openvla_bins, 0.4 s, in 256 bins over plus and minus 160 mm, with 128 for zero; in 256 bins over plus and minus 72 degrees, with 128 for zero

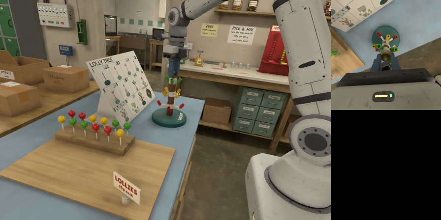R 36 -157 822, -8 90 42, 63 -28 73, 25. Base. Camera 421, 8 -90 -42

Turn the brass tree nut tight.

128 128 128 128 127 128 83 128 128 128
